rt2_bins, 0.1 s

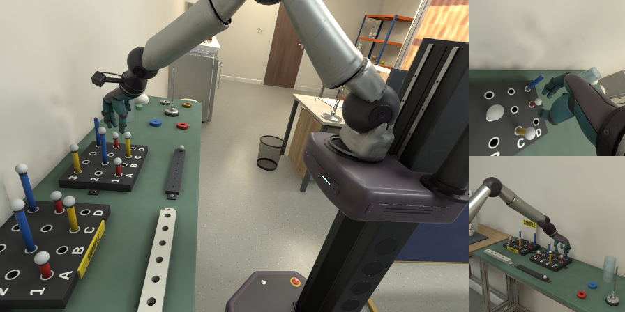R 680 -230 946, 0 0 -100, 73 -69 0, 31, tips 15 24 125, 24 69 125, 7 70 125, -10 41 60, -22 40 55. Base. Camera 455 516 1283, -17 -87 -47, -98 11 15

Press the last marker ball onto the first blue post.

0 112 125 127 129 127 136 177 128 128 128 127 127 129 128 128 128 128 128 128 129 127 129 128 128 128
